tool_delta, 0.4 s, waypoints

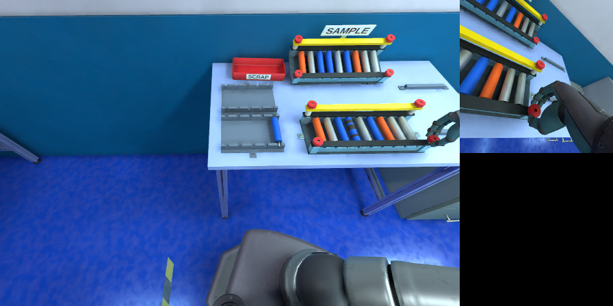R 636 513 374, 0 100 0, 33 0 94, 22, tips 15 29 124, 24 65 125, 6 66 125, -10 40 63, -21 39 57. Base. Camera 573, 0 85 53, 100 0 0

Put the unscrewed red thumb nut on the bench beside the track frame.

R500500496500500500485t502518495i498491498m500491497r500500496l501500497 B500500500
